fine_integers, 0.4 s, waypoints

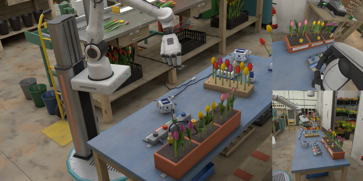R 615 -28 244, 12 14 -98, 33 -94 -10, 0, tips 24 53 154, 26 78 156, 9 64 89, -15 61 80, -31 59 73. Base. Camera 1178 -1551 997, -43 77 -47, 89 44 -11
61542,-2830,24421,-29711,-4907,-2213,0,2419,5277,15364,2648,7776,15619,935,6357,8914,-1466,6094,7964,-3116,5938,7253,0,0,0

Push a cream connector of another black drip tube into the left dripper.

66769,1286,27250,-28303,-13049,-2530,0,2851,7893,13923,3134,5244,13954,932,6323,8974,-1499,6143,7921,-3018,5866,7257,-5,-6,0
